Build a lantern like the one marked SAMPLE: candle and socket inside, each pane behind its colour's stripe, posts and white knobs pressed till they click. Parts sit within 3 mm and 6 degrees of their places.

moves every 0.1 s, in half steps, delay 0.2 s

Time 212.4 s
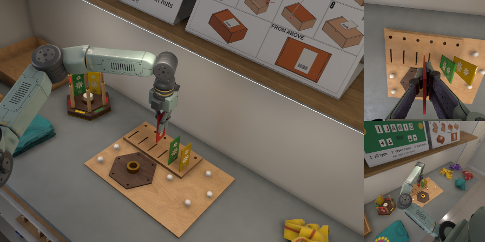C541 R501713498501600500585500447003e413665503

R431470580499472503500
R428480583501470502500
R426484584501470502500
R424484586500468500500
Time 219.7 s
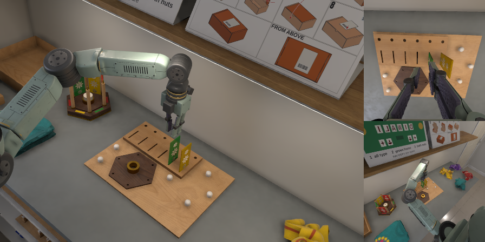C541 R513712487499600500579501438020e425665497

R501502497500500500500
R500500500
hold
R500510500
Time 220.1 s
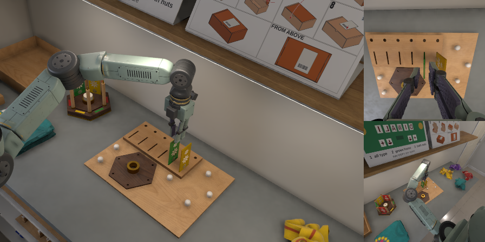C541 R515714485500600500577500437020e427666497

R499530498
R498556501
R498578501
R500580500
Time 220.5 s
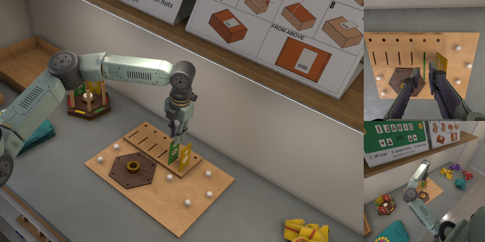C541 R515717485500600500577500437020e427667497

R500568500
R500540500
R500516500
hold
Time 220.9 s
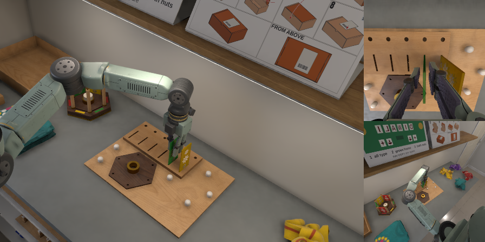C541 R515733485500600500577500437020e426674500

hold
R500500500500500500480
hold
hold
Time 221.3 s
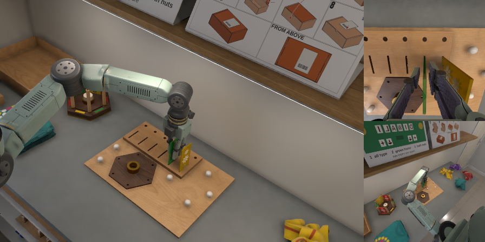C541 R515735485500600500577500437020e426675500

hold
hold
hold
hold
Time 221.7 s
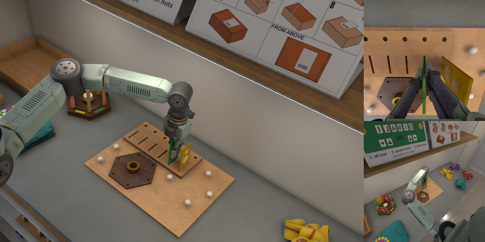C541 R515735485500600500577500437003e426675500

hold
R500490500
R500476500
R497452503
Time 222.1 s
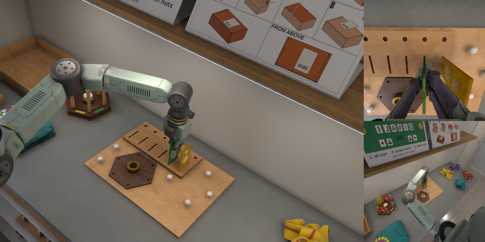C541 R515735485500600500577500437003e426675500

R490426508500502500500
R477410519
R458412536500502500500
R440426551500504500500
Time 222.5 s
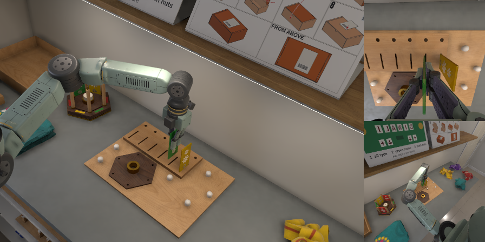C541 R514723486500600500577500436003e425670499

R425442563
R418460569499504503500
R415472572e423498521
R413480573501504502500
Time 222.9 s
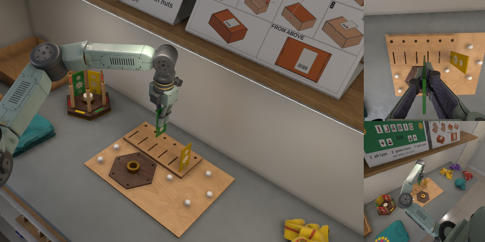C541 R500708497501600501576500435003e413663502

R413484573
R410484576500504500500
R413484573498504501500
R412484574499504503500
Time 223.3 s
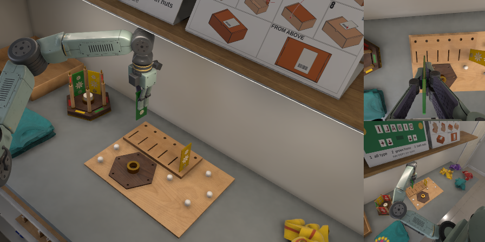C541 R482703513501600501574500433003e396662506

R415482572501504502500
R413482573
R413484573500502500500
R413484573500502500500
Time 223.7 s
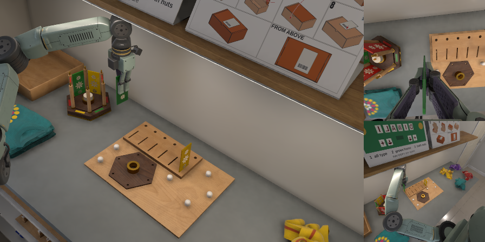C541 R463700529500600500572500430003e380662506

R412484574501504502500
R420486569
R435494557
R458508536
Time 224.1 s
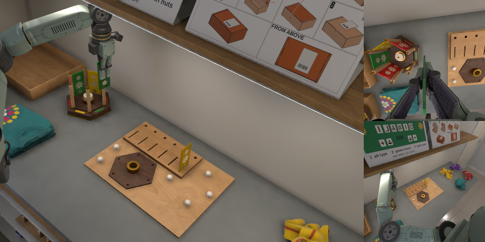C541 R444696544500600500570500429003e369663505

R479524518
R492524507500502500500
R498514501500502500500
hold
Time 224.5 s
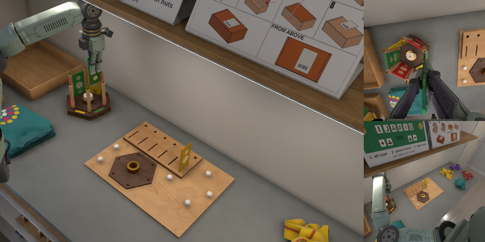C541 R436699551500600500570500429003e364664505

hold
hold
R502516499
R502536499
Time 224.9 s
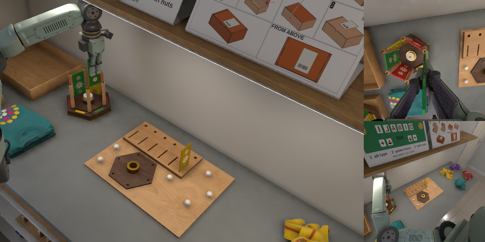C541 R436700551500600500569500428003e363665505

R500562500
R498580501
R498588501
R500582500e486548509
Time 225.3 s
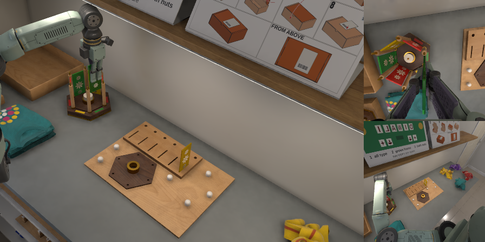C541 R436709551500600500569500428003e362668506

R500568500
R500550500
R500534500
R500522500
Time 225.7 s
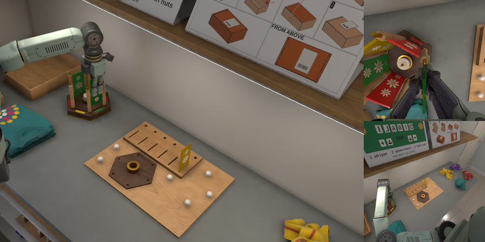C541 R436725551500600500569500428003e359678507

R500518500
R500518500
R500520500
R500520500
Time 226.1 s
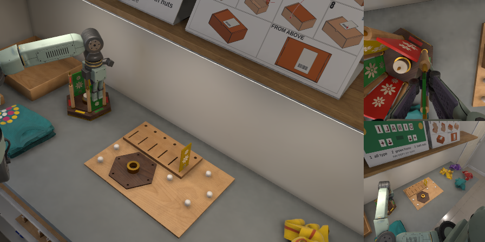C541 R436730551500600500569500428003e358681508

R500514500
hold
hold
R500500500500500500510
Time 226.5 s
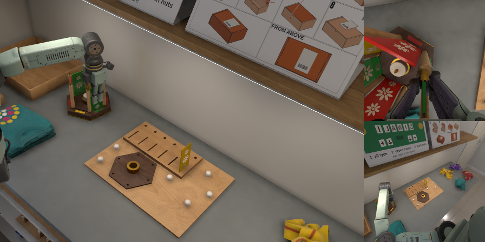C541 R436734551500600500569500428003e358682508

R500500500500500500503
R500492500
R500480500
R500460500
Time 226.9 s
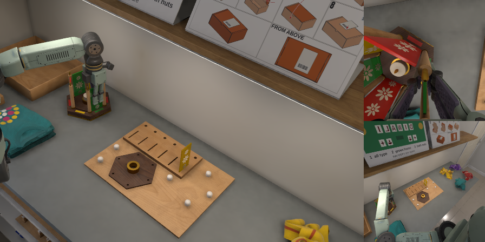C541 R436734551500600500569500428009e358682508

R500442500
R500438500
R500450500
R500470500
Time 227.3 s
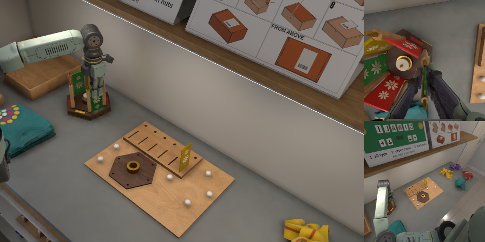C541 R436724551500600500569500428008e358678507

hold
R500490500500500500512
R500476500
R504456499
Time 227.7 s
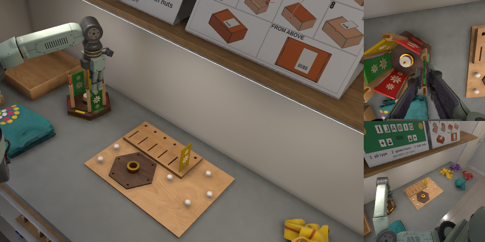C541 R436719551500600500569500428008e359675507

R508444493
R523448481500498500500
R542464464
R562482448500498500500
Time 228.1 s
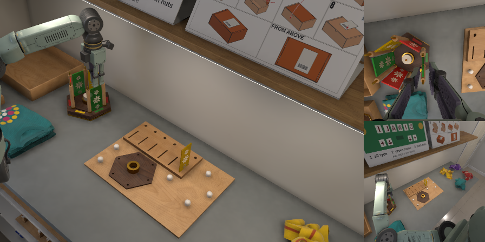C541 R438709550500600500570500428020e361671506

R577496437500498500500
R582506431
R585508429500496500500
R583508430
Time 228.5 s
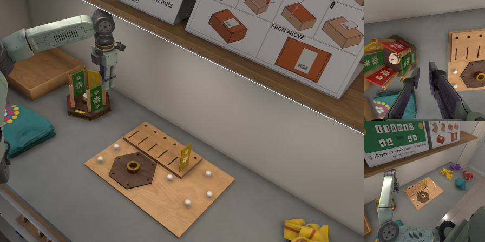C541 R451706538500600500571500429020e368667507

R583506430500496500500
R585506428
R585508429499496498500
R583508430
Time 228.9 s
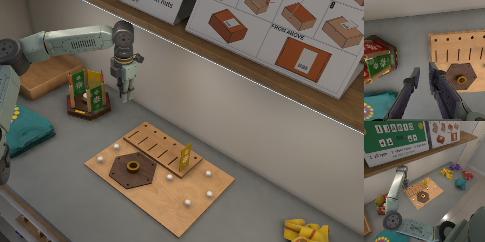C541 R469707523500600501573501431020e381665507

R583506430500496500500e578504493
R583506430e581502488
R585508429499498498500e581502484
R585508429499496498500
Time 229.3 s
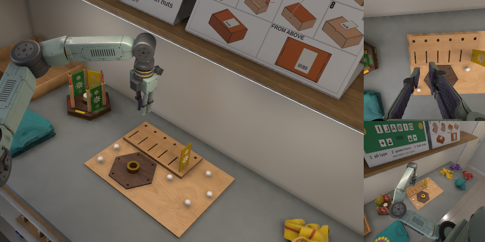C541 R487709509499600501574501433020e397665506

R582506431
R583506430500498500500
R585508429499498498500
R582508433499498498500
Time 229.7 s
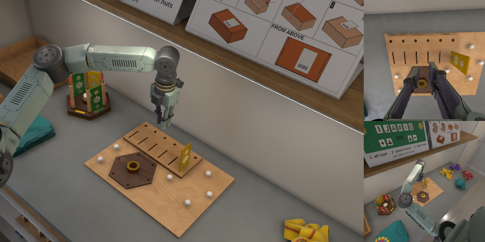C541 R505710494499600500576501435020e415665502

R573506438
R557508452502498499500
R535516468
R516516486
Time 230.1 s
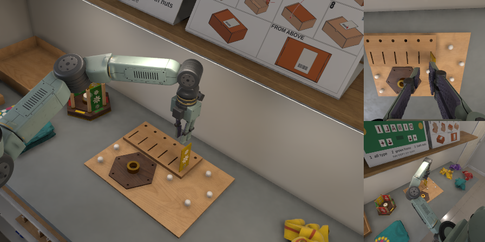C541 R522712480499600500577500436020e432666493

R506508498499500498500
hold
hold
hold
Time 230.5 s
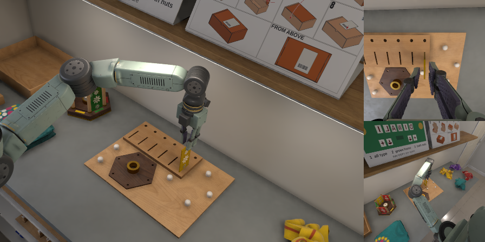C541 R525714477500600500577500436020e437667490

R498520501
R497544499
R500568500
R500580500
R500574500
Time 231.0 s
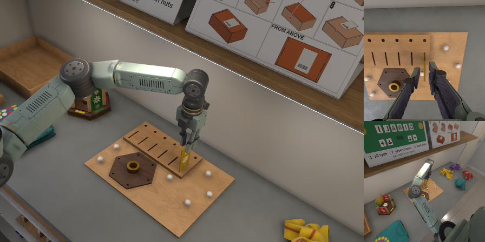C541 R525719477500600500577500436020e437669491

R500558500
R499528498
hold
R500500500
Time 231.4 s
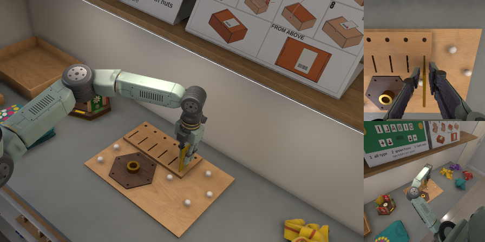C541 R525733477500600500577500436020e437675494

R501500502500500500480
hold
hold
hold
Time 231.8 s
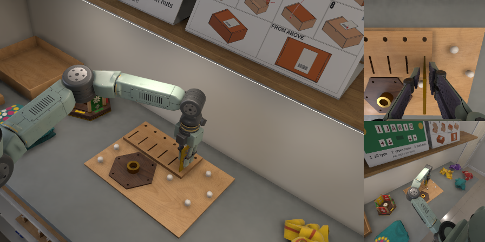C541 R525735477500600500577500436020e436676494

hold
hold
hold
hold
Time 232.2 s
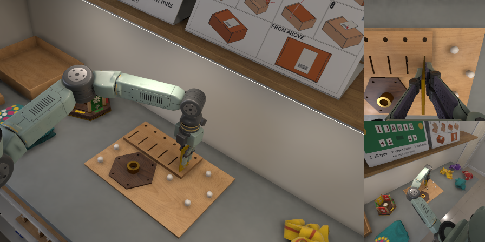C541 R525735477500600500577500436004e436676494

R500496500
R500484500
R500464500
R496438501500506500500
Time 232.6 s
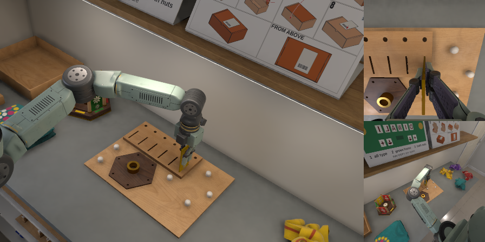C541 R525735477500600500577500436003e436676494

R487418507500512500500
R471410519500518500500
R453414534500522500500
R432430547498524501500
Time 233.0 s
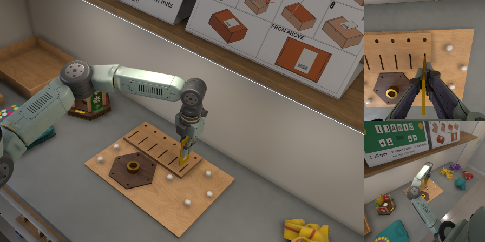C541 R524723478500600500574500433003e435670493

R418450557499526503500
R408466563501528502500
R404478566501530502500
R406486565498530501500
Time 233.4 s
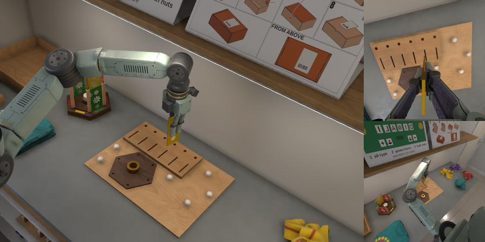C541 R511708487501600500562500421003e422664498

R404490566498530501500e411514531
R404490564499530503500
R404488566501532502500
R406488565501532502500
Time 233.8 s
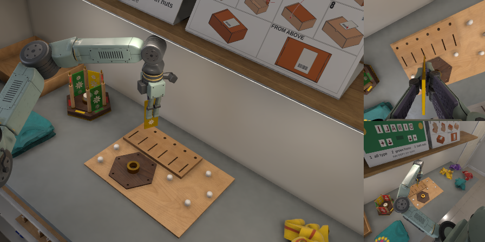C541 R491704500501600500543500410003e403664505

R403490568501532502500
R404490566499532503500
R406488563498530501500e418492491
R404488566500530500500e418486484
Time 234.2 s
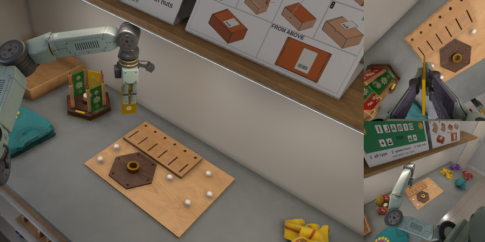C541 R470701514500600500521500402003e384666508

R404486566503530501500
R404488566501528502500e433496484
R408490563500526500500e437484478
R404488566500526500500
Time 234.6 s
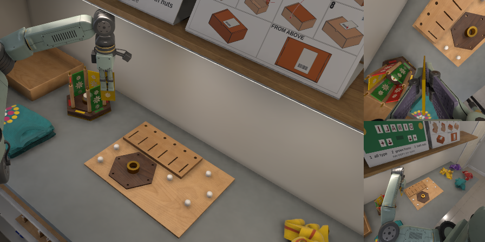C541 R450698528501600500498500400003e367666506

R409488562501524502500
R421496553501518502500
R442504540501512502500
R466516523500508500500e480500492
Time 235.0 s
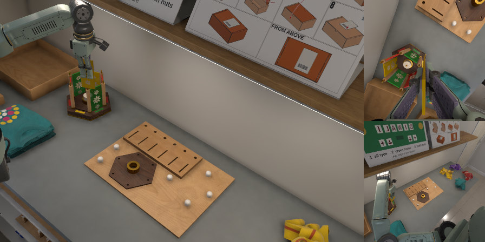C541 R430696541501600500480500402003e354665502

R487526511500506500500e485488488
R497520503e490488491
hold
hold
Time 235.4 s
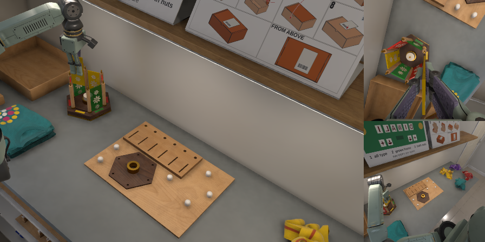C541 R421699547500600500473500404003e349665500

hold
R500516500
R503536501
R501562502
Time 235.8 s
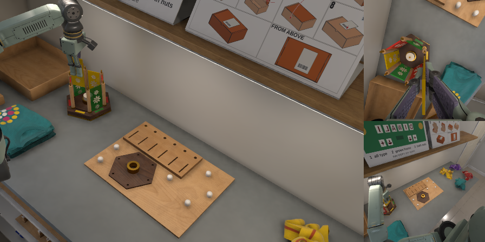C541 R421700547500600500472500404003e349664499

R500578500
R499586498
R500582500
R500568500
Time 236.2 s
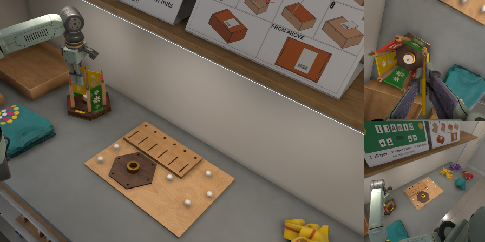C541 R421712547500600500473500404003e347670500

R500552500
R500534500
R500524500
R500518500
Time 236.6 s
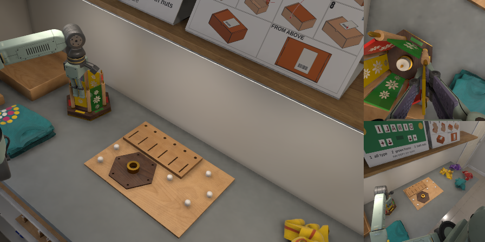C541 R422726547500600500473500404003e345677501

R500518500
R500520500
R500520500
R500514500
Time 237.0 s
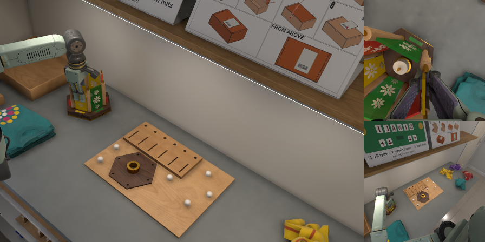C541 R422731547500600500473500404003e344679502

hold
hold
R500500500500500500510
R500500500500500500503
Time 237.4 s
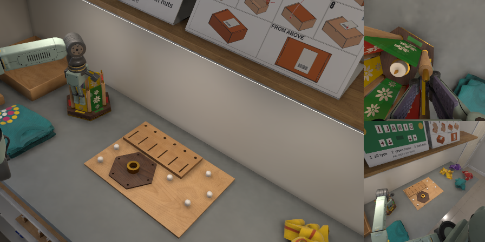C541 R421734547500600500473500404003e344681502

R500498500
R500486500
R500470500
R500450500
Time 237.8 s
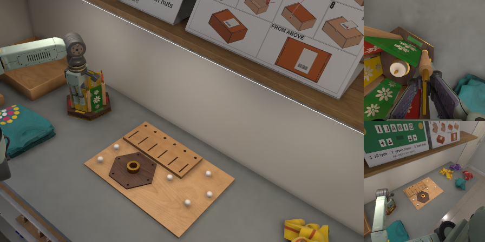C541 R421733547500600500473500404008e344681502

R499438498
R500444500
R500460500
R500480500
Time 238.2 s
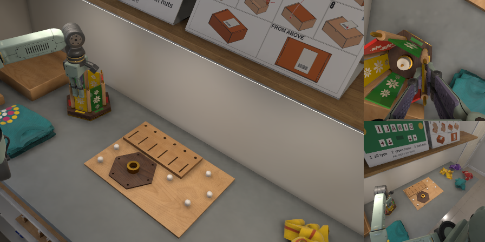C541 R421722547500600500473500404008e345676501

R500492500500500500512
R500488500
R500478500
R502472499
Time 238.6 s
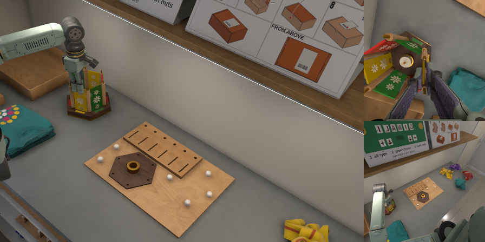C541 R421718547500600500472500404008e345673501

R500474500
R500484500
hold
R500500500
